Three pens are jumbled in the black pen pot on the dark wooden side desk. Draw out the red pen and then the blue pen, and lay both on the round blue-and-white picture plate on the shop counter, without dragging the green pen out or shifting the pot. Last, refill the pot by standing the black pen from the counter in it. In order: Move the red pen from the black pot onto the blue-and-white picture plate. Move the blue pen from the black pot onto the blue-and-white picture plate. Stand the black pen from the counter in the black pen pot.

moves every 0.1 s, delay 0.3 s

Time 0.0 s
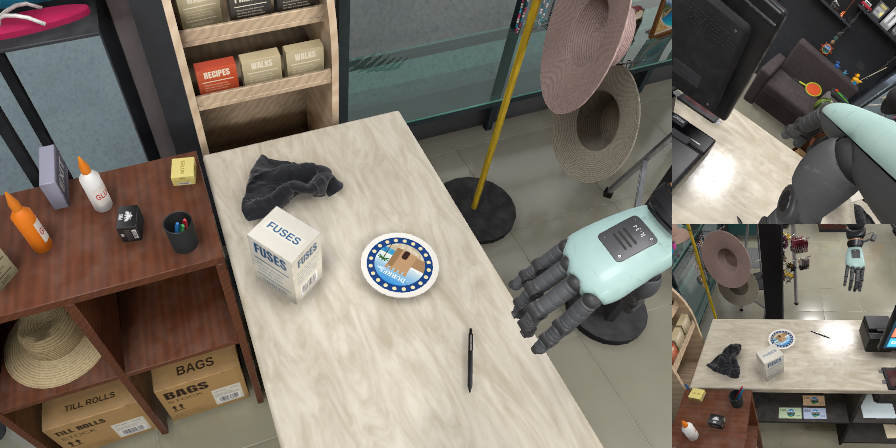C553 R567635320500600500405500469096t515488623i526605624m505606625r484606622l460602603e620590393

hold
Rm500498500
Rm500481499r501490501l500498501
Rm500456485r504458494l505476507
Rm500444462r505437467l511447495
Ri500499500m500458456r504448447l512439467
Rm500481468r501477456l507461453
Rr500496478l502489465
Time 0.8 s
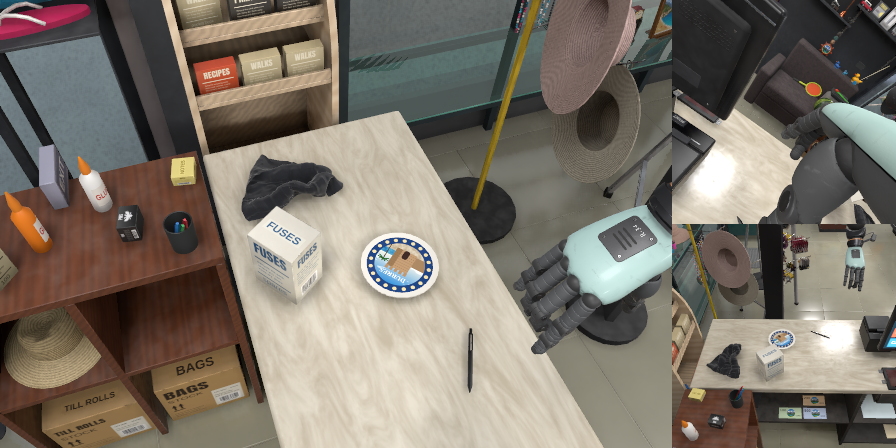C553 R567635320500600500405500469086t515488623i526605624m505573618r486578621l463588609e620590393

Ri500501500m500499494r500499493l499502485
Ri500499501m500500495r500500495l500501494
R496499500500501500500t500503501i499492501
R490497500499502500500t500507501i499488501
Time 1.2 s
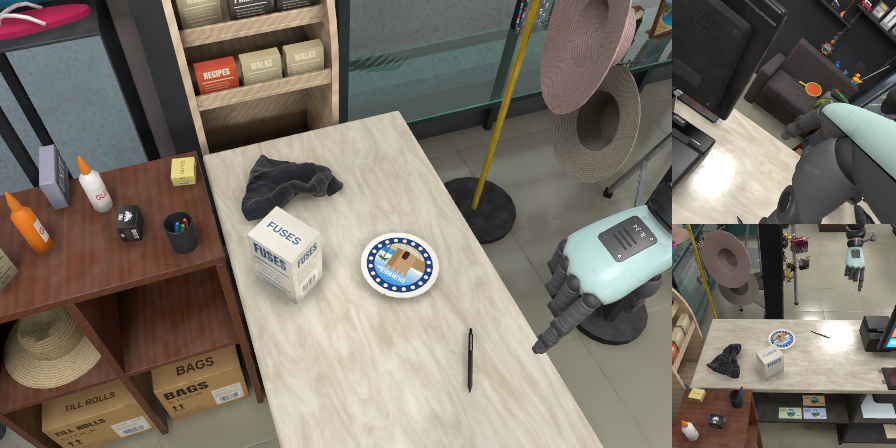C553 R567635320500600500405500469071t515488623i526605624m505543578r489540570l473538563e620590393

R480494500498504501500t500510501i499488500
R470492501498506502500t500511501i499489500
R460489503497508502500t500511500i499490500
R453487505496509502500t500511500i499489500
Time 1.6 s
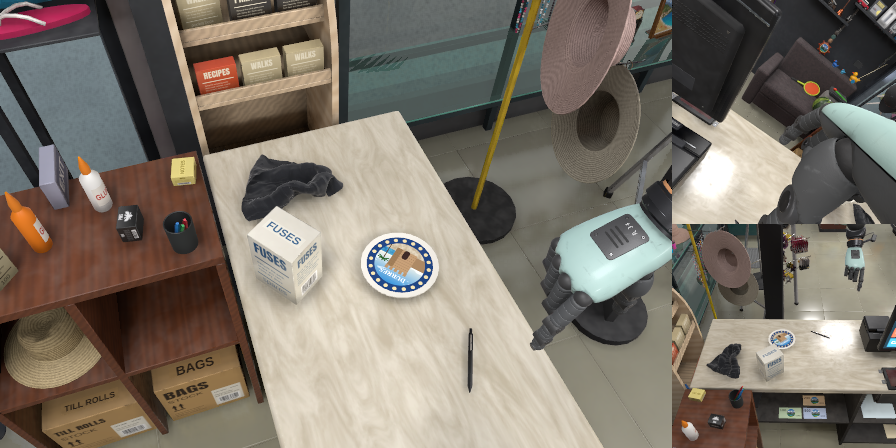C553 R563634320500600499404499471061t515493624i525595626m505543574r489540566l473538560e619590393

R450486506496509503500t500511500i499489500
R450485508497509503500t500511500i499489500
R450485511497510503500t500510500i499489500
R450485513496510503500t500509500i499489500
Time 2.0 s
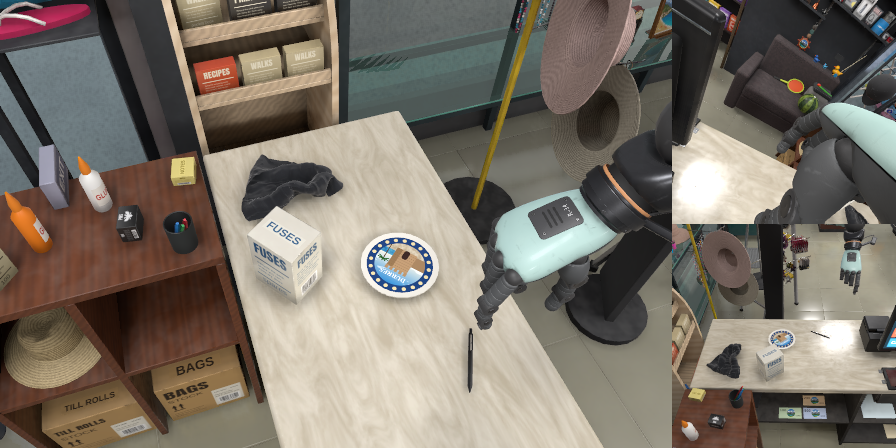C553 R542628322496600494401495485039t515508625i523580626m505543574r489540566l473538560e611587389

R452486516496509503500t500508500i500495500
R452485518497509503500t500509500i500496500
R453484519497509503500t500499500i500498500
R454484520497509504500t501510497i499486496m500500499r500500499l500500498
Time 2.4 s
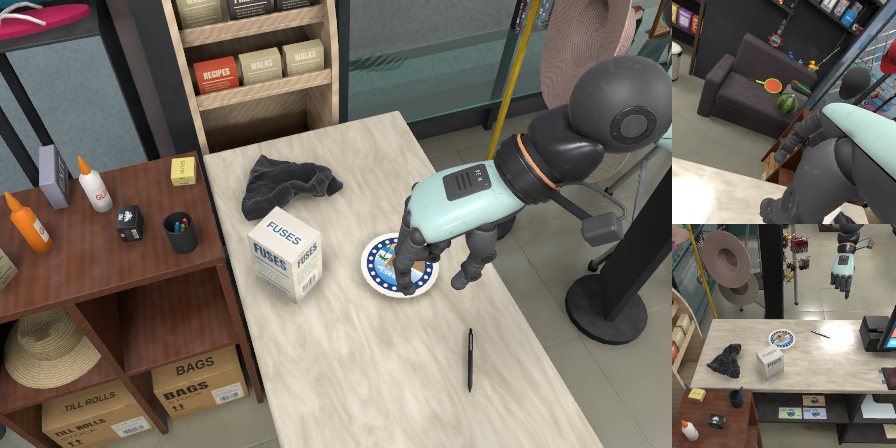C553 R520622327490599489400490500021t515519625i522567626m505543574r489540566l473538560e601583388

R456485523497509504500t500502500i500499500m500500501r500499500l500500499
R456485525497508503500t499504500r500500501
R457485527497508503500t499499501i500504501m500500501r500500501l500500501
R458485528497508504500t501514496i499487495m500500498r500501498l500500499
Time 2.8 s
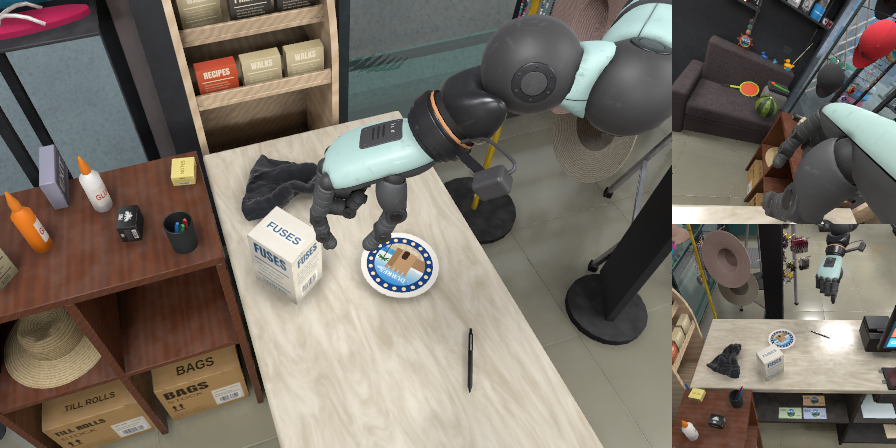C553 R499615337484598487402486514009t516527623i521558624m505543574r489540566l473538559e591579388

R459484530497508504500t500501500i500501500m500500499r500500499l500500501
R461484532497508503500
R462484533497508503500m500500501r500500501l500500501
R463484534498508504500i500504501
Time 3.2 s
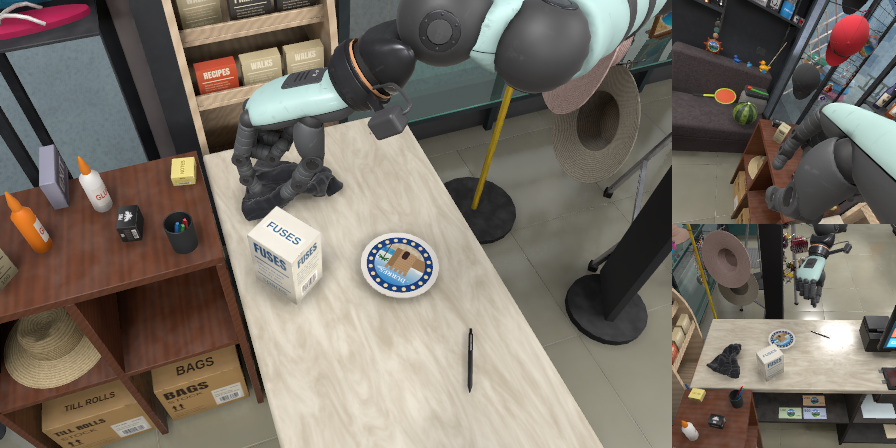C553 R480608350477596485405482527001t516533622i521556623m505543573r489540565l473538559e581575391

R467485532498507504500
R472488529498506503500
R479491523498505502500
R486493515499503501500
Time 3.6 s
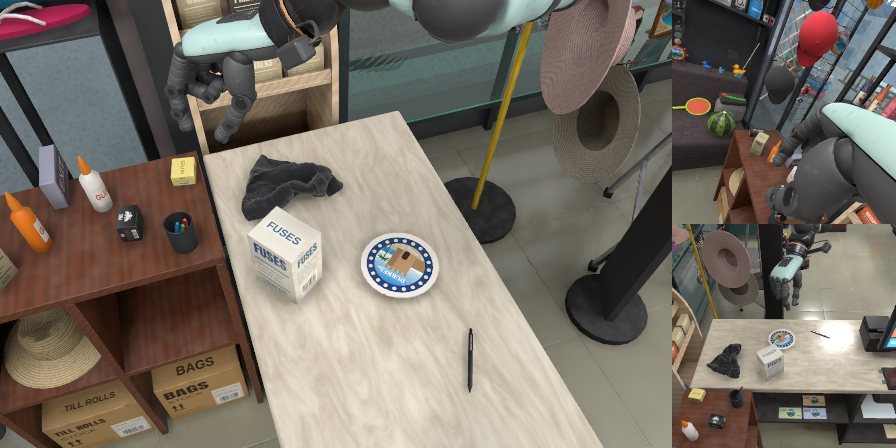C553 R463601364471594484410479538012t515527624i522565626m505543574r489540566l473538560e572571395

R493496508500501501500
R497498502500501501500
hold
hold
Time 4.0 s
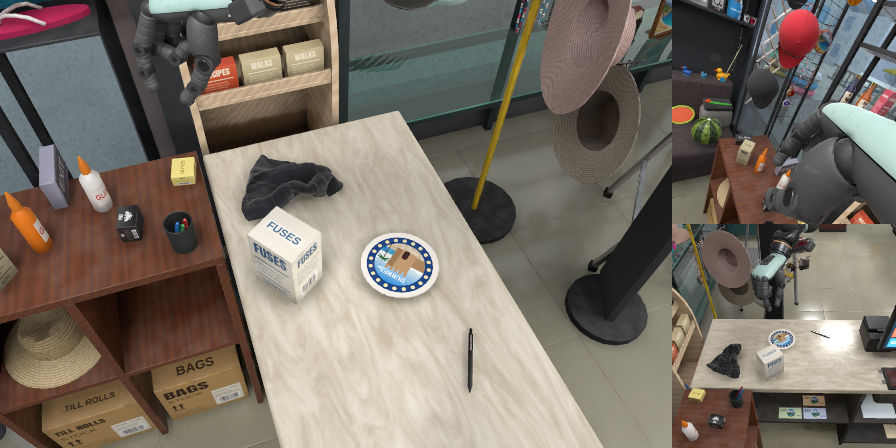C553 R456597372468593484412478543012t515527624i522565626m505543574r489540566l473538560e568569398

hold
R500502500
R500504500e500505501
R500508501e500509501
R501512500e500512500
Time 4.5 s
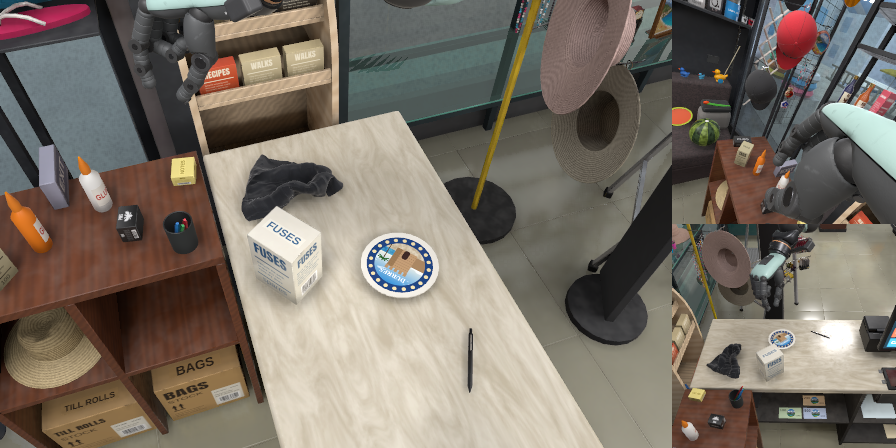C553 R456597372468593484413477544012t515527624i522565626m505543574r489540566l473538560e568569398

R500515500e500515500
R500518500e500519500
R500521500e500521501
R500524500e501522501
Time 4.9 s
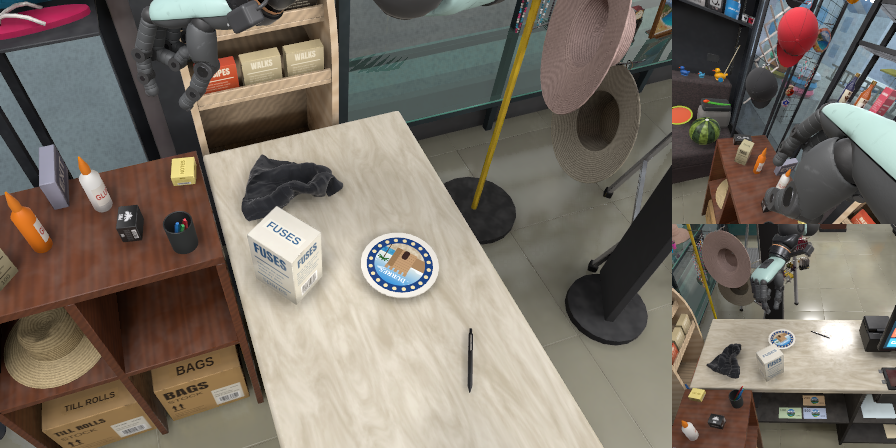C553 R456602372468593484413477544012t515527624i522565626m505543574r489540566l473538560e568574398

R500525500e501522501
R500523500e501522501
R500520500e500521500
R500520500e500521500
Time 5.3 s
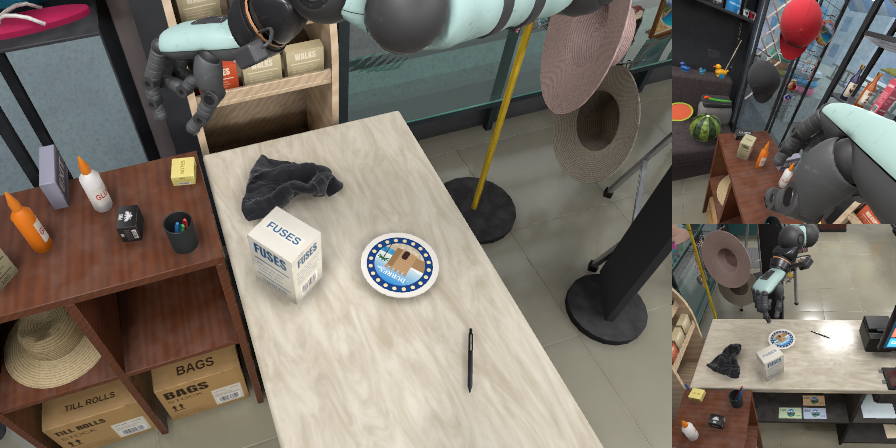C553 R456611372468593484413477544012t515527624i522565626m505543574r489540566l473538560e568582398

R500522500e500521501
R500521500e500520500
R500518500e500520500
R500519500e500520500
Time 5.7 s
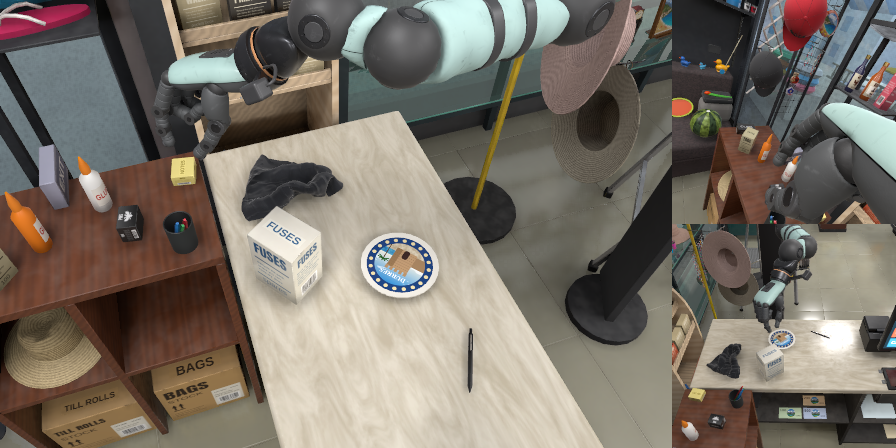C553 R456622372468593484413477544012t515527624i522565626m505543574r489540566l473538560e568594398

R500520500e500520500
R500521500e500520500
R500520500e500520500
R500519500e500520500
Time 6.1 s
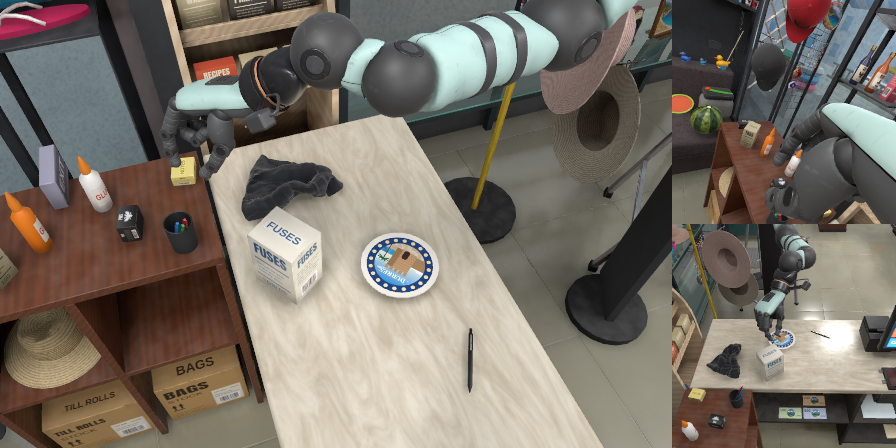C553 R456631372468593484413477544012t515527624i522565626m505543574r489540566l473538560e568603398

R500520500e500521500
R500522500e500521500
R500521500e500520500
R500519500e500520500
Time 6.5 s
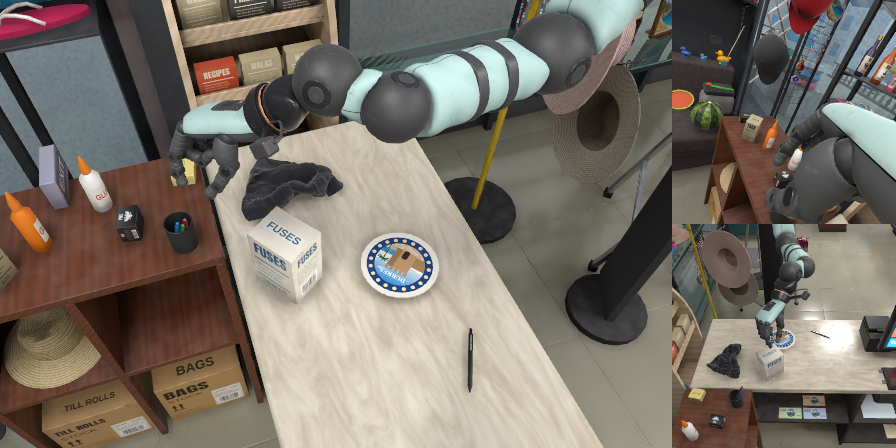C553 R456639372468593484413477544012t515527624i522565626m505543574r489540566l473538560e568609398

R500519500e500520500
R500519500e500520500
R500520500e500520500
R500520500e500520500
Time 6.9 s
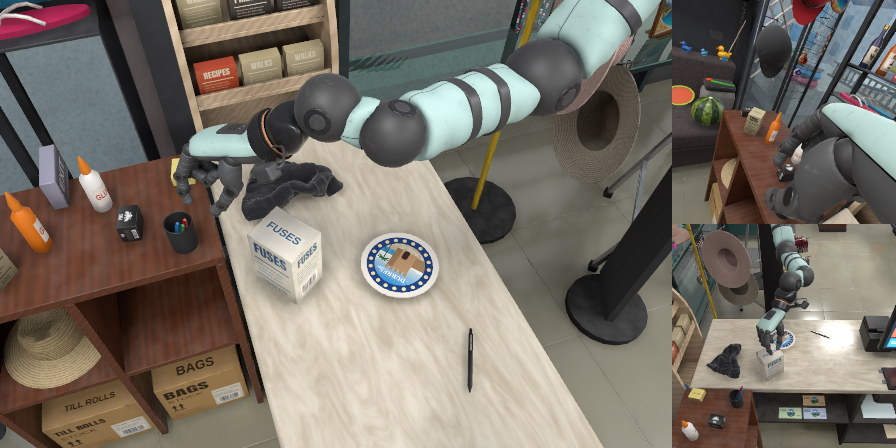C553 R456648372468593484413477544012t515527624i522565626m505543574r489540566l473538560e568619398

R500520500e500520500
R500520500e500520500
R500519500e500520500
R500520500e500520500
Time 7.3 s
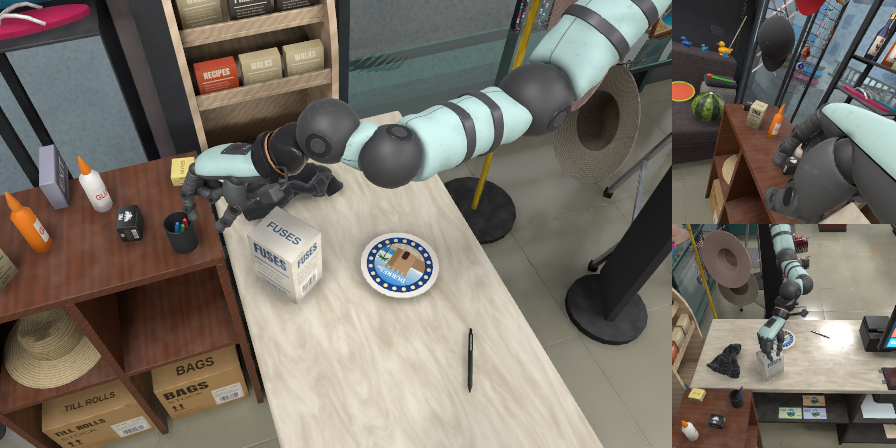C553 R456657372468593484413477544012t515527624i522565626m505543574r489540566l473538560e568627398

R500519500e500520500
R500520500e500520500
R500520500e500520500
R500519500e500520500
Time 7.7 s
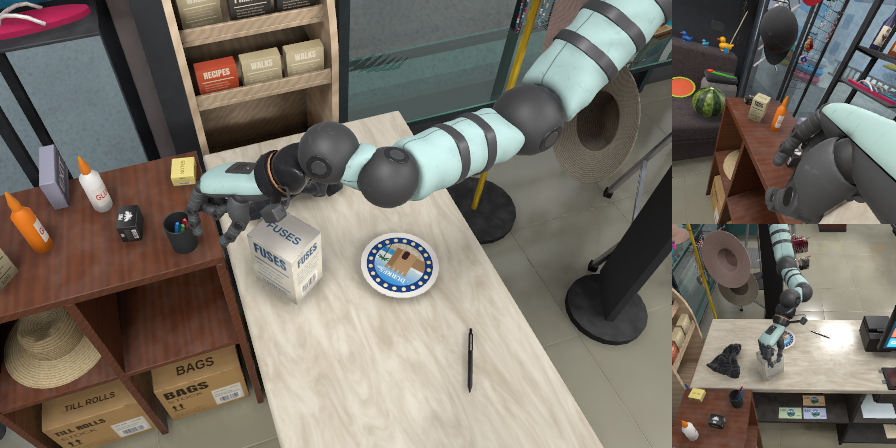C553 R456666372468593484413477544012t515527624i522565626m505543574r489540566l473538560e568636398

R500515500e499519499
R500511499e499515499
R500507499e499509500
R500504500
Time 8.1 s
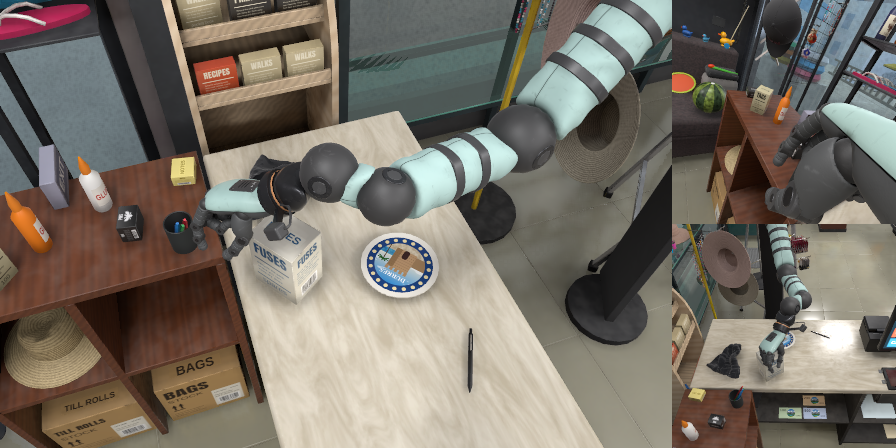C553 R456675372468593484413477543012t515527624i522565626m505543574r489540566l473538560e568648398

hold
hold
hold
R497499505499501500500
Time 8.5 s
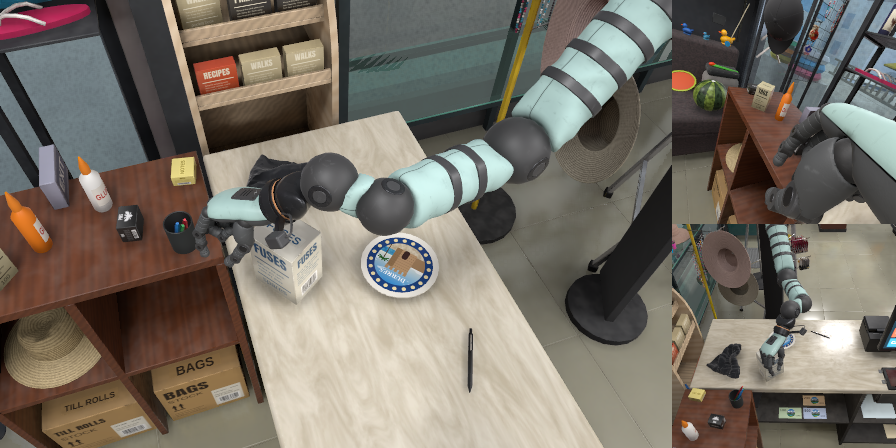C553 R456678372468593484413477543012t515527624i522565626m505543574r489540566l473538560e568650398

R493497512499502501500
R487497522499503502500
R482499529498504502500
R478504537497506503500
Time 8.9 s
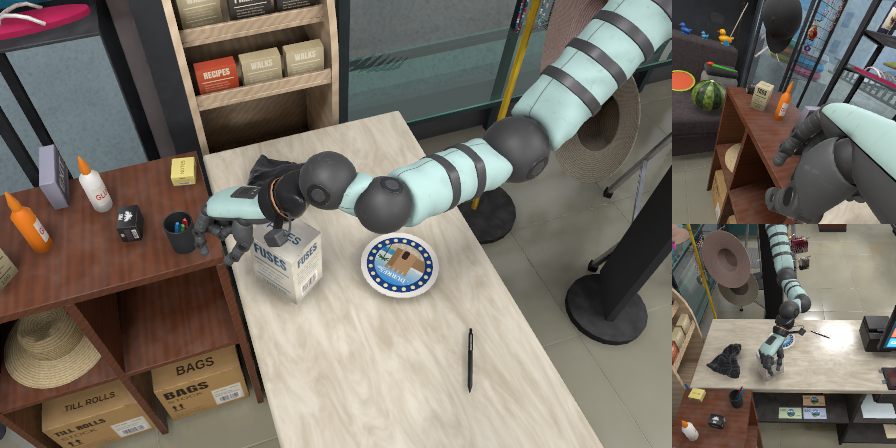C553 R455677374467593484414477545012t515527624i522565626m505543574r489540566l473538560e567650399

R476509540496507503500
R479514537497506503500
R482515530498505503500
R488513520498503502500
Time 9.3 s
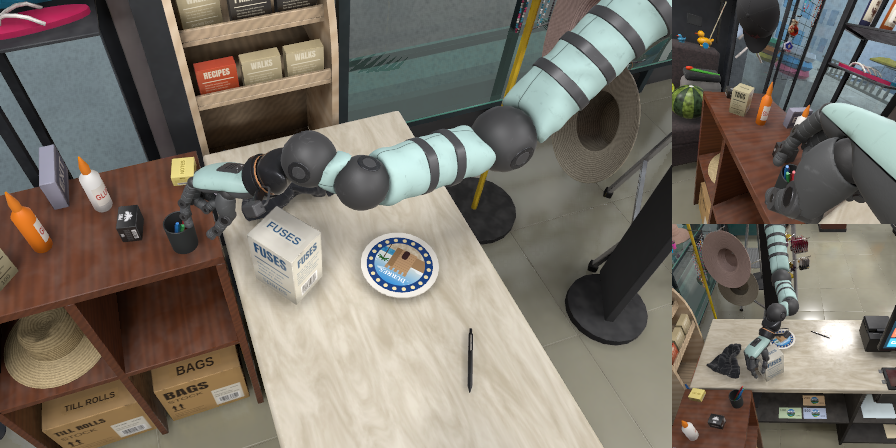C553 R446679390462591483419476553012t515527624i522565626m505543574r489540566l473538560e563650406

R493509512499502501500
R497505506
hold
R500500500
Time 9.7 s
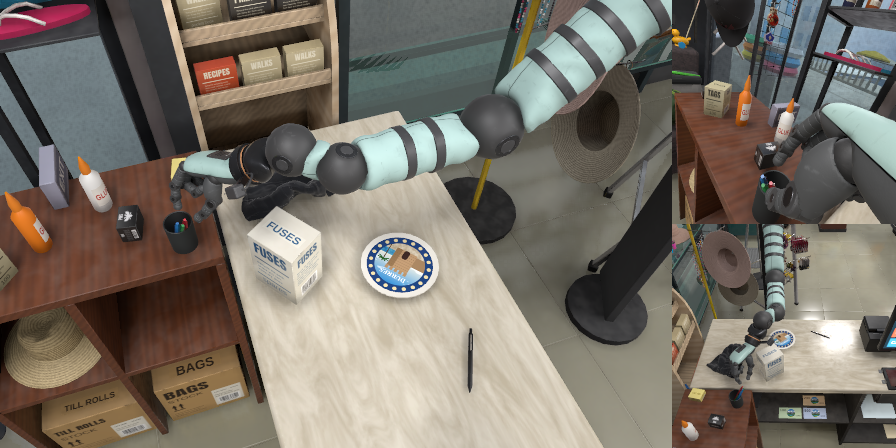C553 R440684399459589483422475558012t515527624i522565626m505543574r489540566l473538560e561650411

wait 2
R499503501
R497507501500499499500
R496511502500498499500
R495514503501498499500
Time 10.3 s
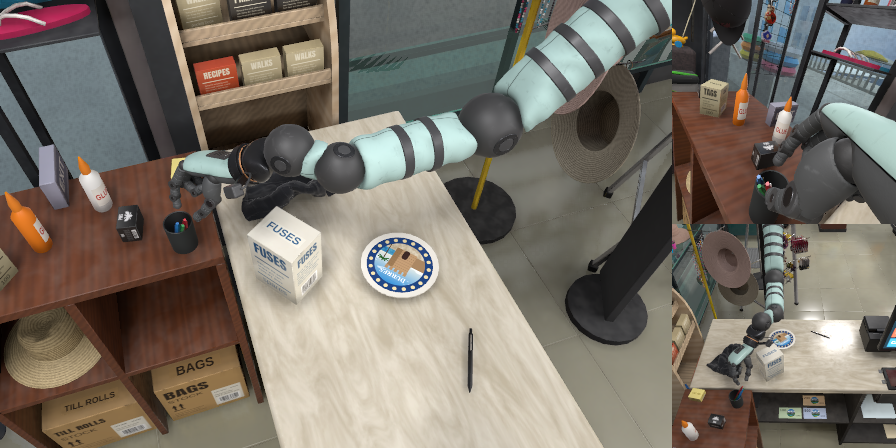C553 R439685400458589483423475558012t515527624i522565626m505543574r489540566l473538560e561650411

R495516503
R495513502
R497509501
R498506500
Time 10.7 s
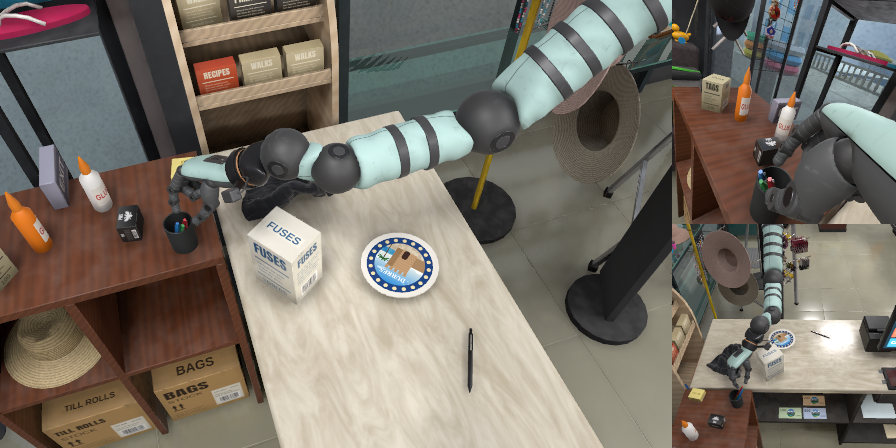C553 R437690401460590483421476556012t515527624i522565626m505543574r489540566l473538560e559648413

R499503500
hold
R500501501t500502500i500498500
Rt500505500i499495500
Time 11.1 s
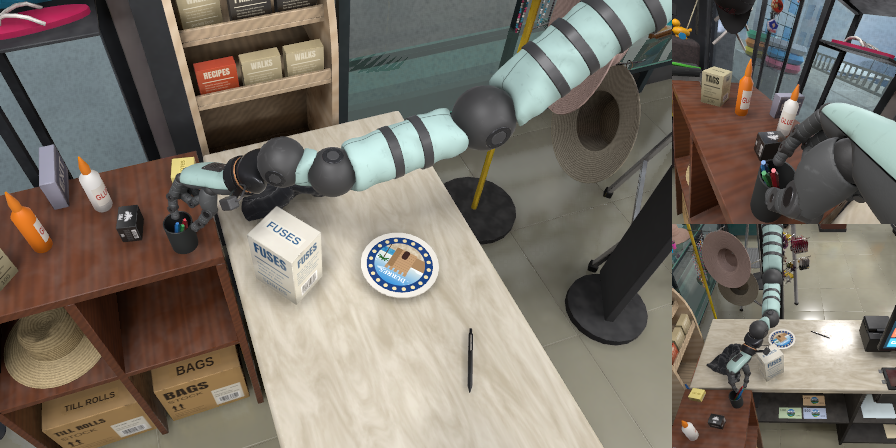C553 R436694402460590483421476556012t515527624i522565626m505543574r489540566l473538560e558647413

hold
Rt500504500i499494500
Rt500504500i499494500
Rt500504500i499494500
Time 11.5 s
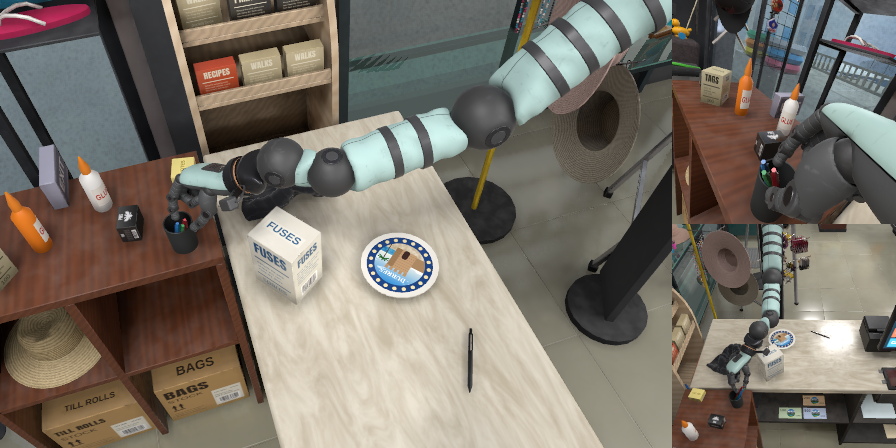C553 R436694402460590483421476556008t515530624i522562626m505543574r489540566l473538560e558647413

Rt500504500i499494500
Rt500504500i499494499
Rt501500500i500497499
Rt501505498i499494497m500500499r500500499l500500499
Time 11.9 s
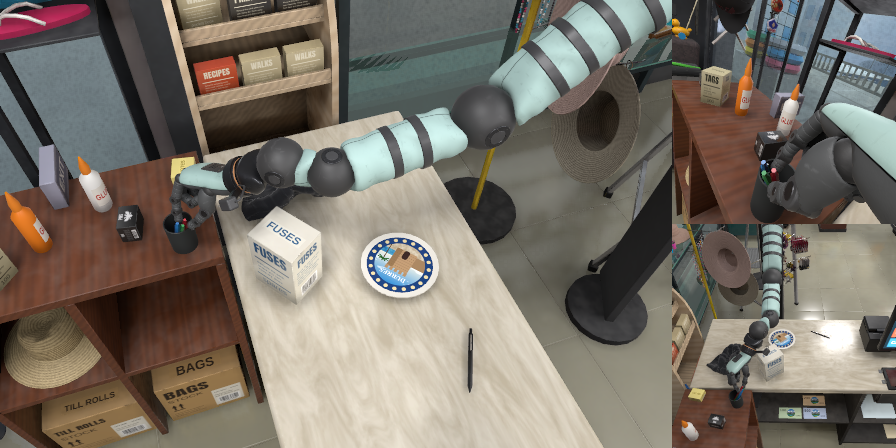C553 R436694402460590483421476556000t515535624i521556626m505543574r489540566l473538560e558647413

Rt502511496i499490495m500500497r500500497l500500497
Rt502514495i499487495
Rt502513496i499488495m500500497r500500497
Rm500500497r500500497l500500498
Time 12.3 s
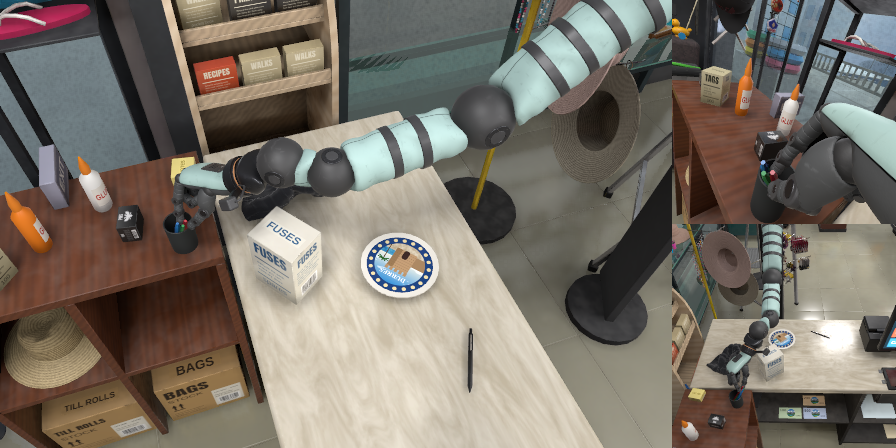C553 R436694402460590483421476556000t515535624i521553625m505543574r489540566l473538559e558647413

Rm500500497l500500498
Rm500500497r500500497l500500498
Rm500500497r500501497l500500498
hold
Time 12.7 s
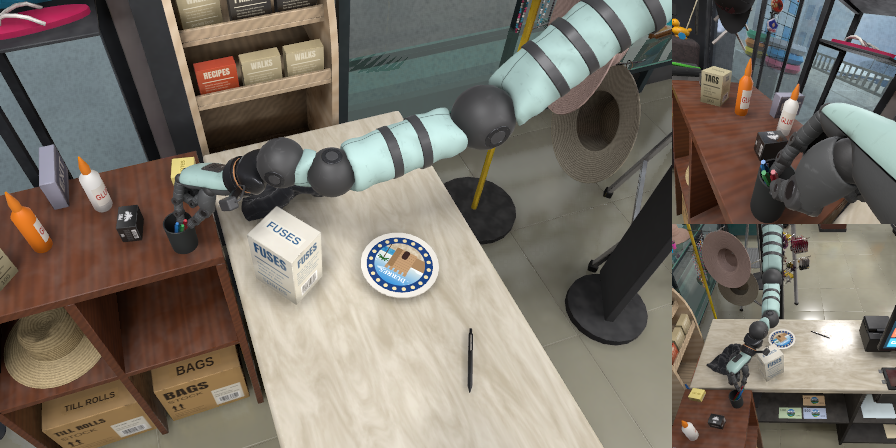C553 R436694402460590483421476556000t514537624i521553625m505543570r489540561l473538556e558647413

R501498499m500500497r500501497l500501498
R501495498
R502490495
R503484493m500501498r500501499l500501498
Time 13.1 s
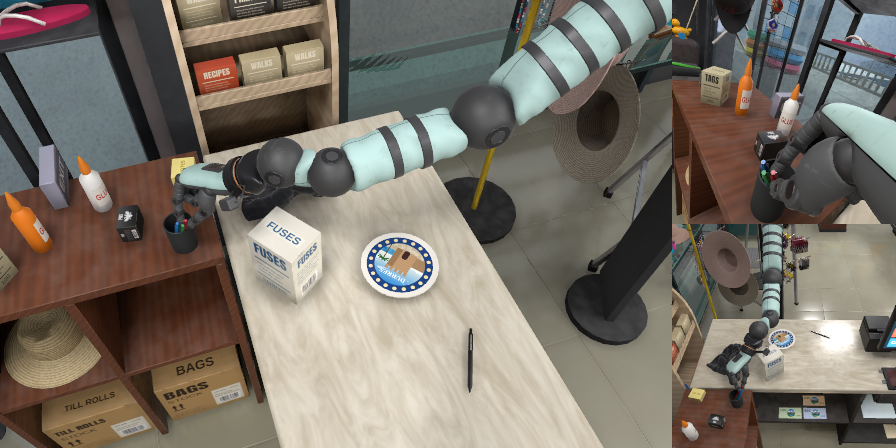C553 R436694402460590483421476556000t514537624i521553625m505543566r488541558l473538553e558648413

R505479490
R507473489
R508469487
R508468485
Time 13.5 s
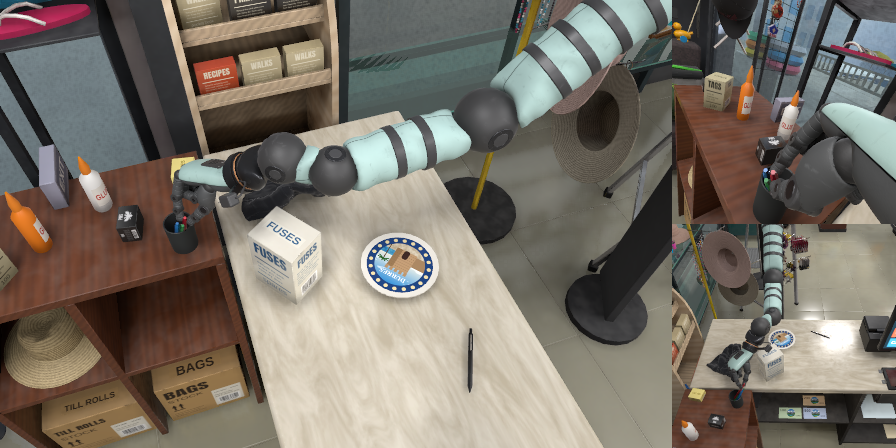C553 R438687399460590483421476556000t514537624i521553625m505544563r488542556l472539551e559648411

R511466484502498501500
R515465483504495502500
R521467482506493502500
R525468481508490503500
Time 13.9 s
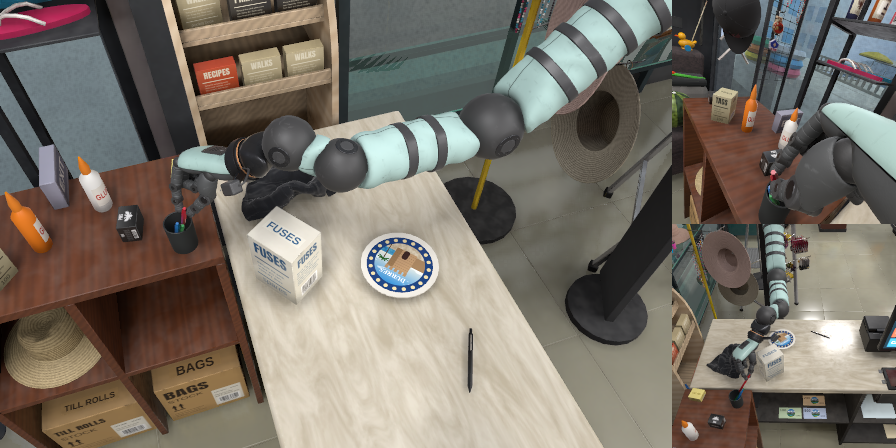C553 R442672392459590483420474555000t514537624i521553625m505544563r488543556l472539551e560647406

R528470480510488505500
R530475483511487505500
R530480485511487505500
R529483486511487505500t504512496l500501500
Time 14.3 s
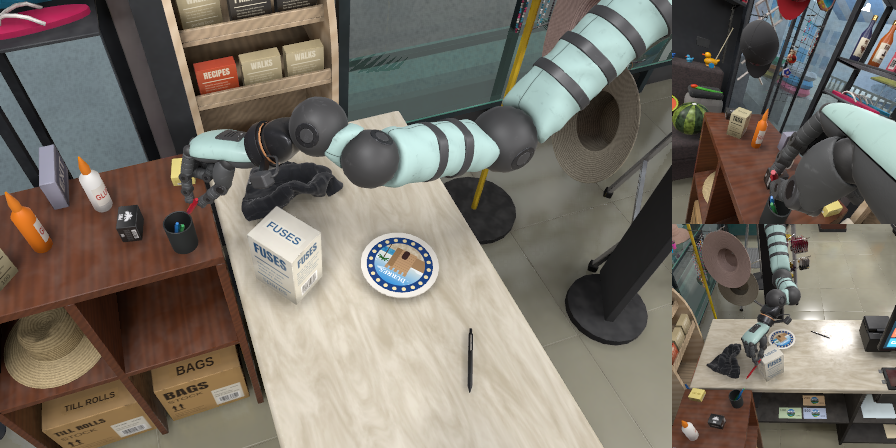C553 R451659385457589487416466542000t514537624i521553625m505544563r488543556l472539551e564649403

R530487487511486505500
R530489489511486505500
R531492491511486506500
R530494492511487506500
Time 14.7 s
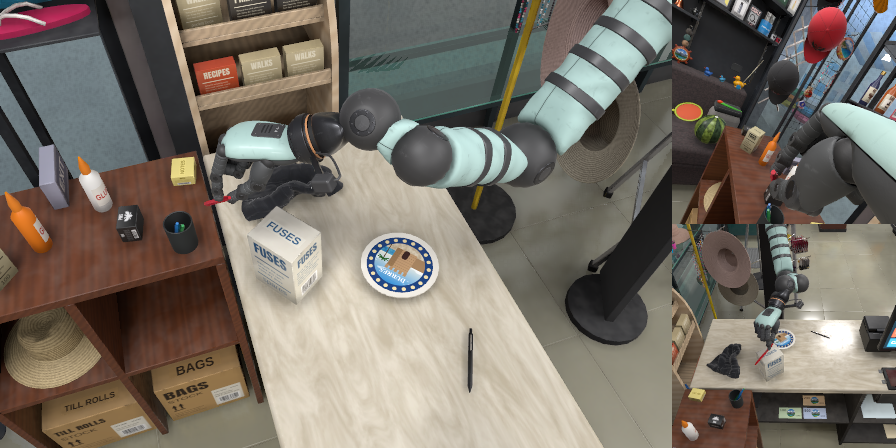C553 R464650378452588493413454518000t514537624i521553625m505544563r488543556l472540551e572655401

R530498494511487505500
R530501494511486505500
R530504496511486505500
R530507498510487505500
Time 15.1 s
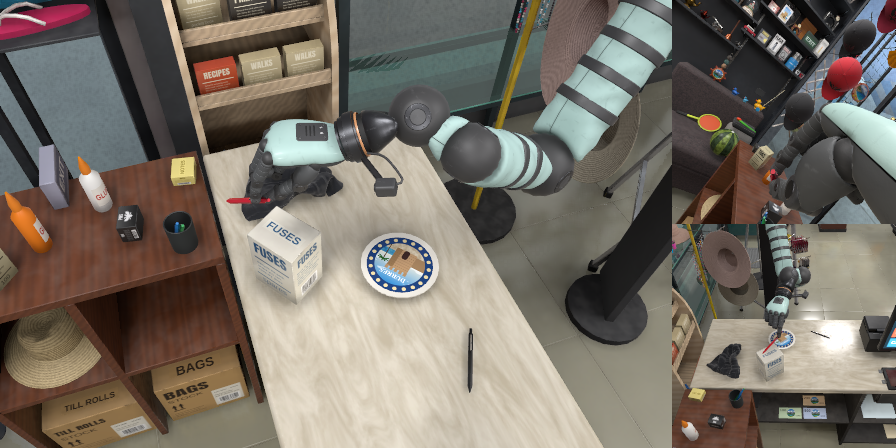C553 R479647374445584498417445487000t514537624i521553625m505544563r488543556l472540551e585665404

R530509499510487505500
R531512500511486505500
R530516502511486506500
R530519504510486506500
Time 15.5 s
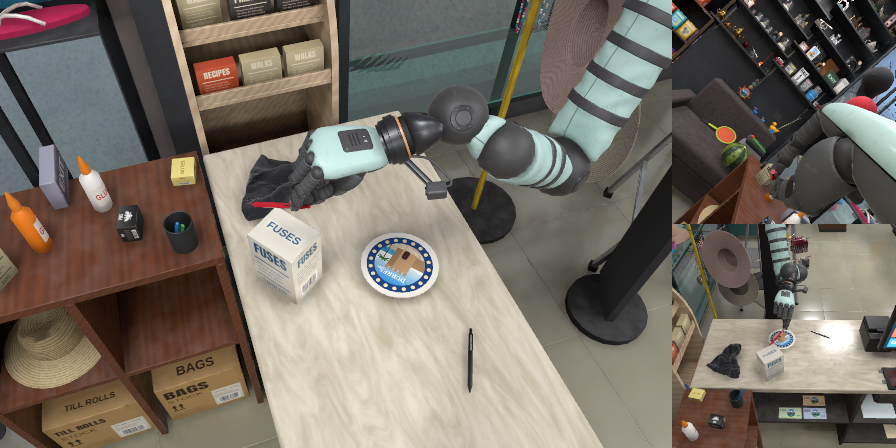C553 R491649373440580499426443465000t514537624i521553625m505544563r488543556l472540551e593671410

R530522506510486505500
R530525506511487505500
R531528507511486505500
R531530508510486505500
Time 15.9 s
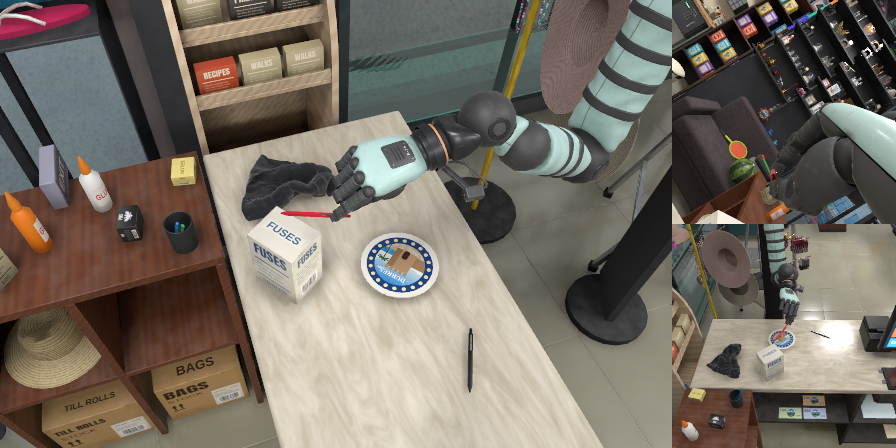C553 R506657374433574499443447438000t514537624i521553625m505544563r488543556l472540551e612680427

R530533511510486505500
R530536511510486505500
R529539512510486505500
R529542514510487505500
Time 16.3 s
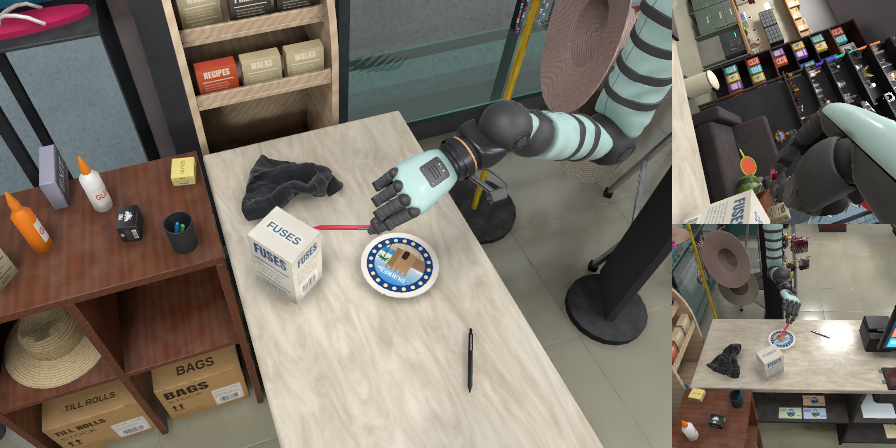C553 R519670378427568497462455419000t514537624i521553625m505544563r488543556l472540551e630681439

R528543515510487505500
R526542515510488504500
R522538513508490504500
R518532511506492503500
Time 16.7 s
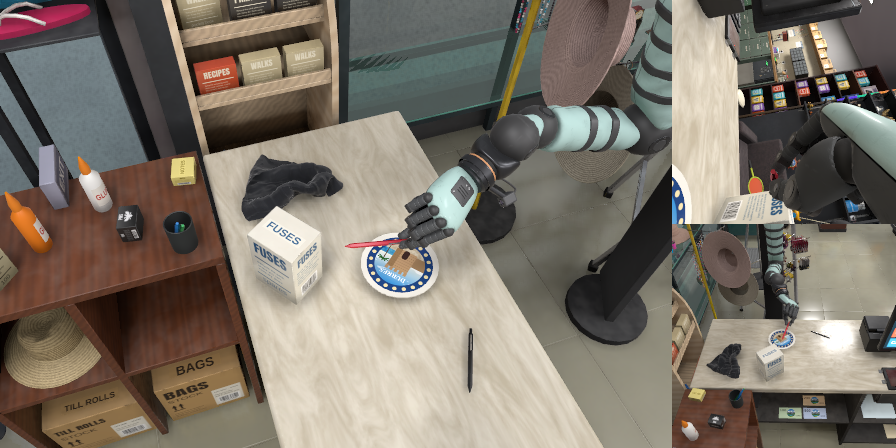C553 R532688384423563492482467407000t514537624i521553625m505544563r488543556l472540551e648679441

R512523509505494502500
R507515506503496501500
R503508503501498500500
hold
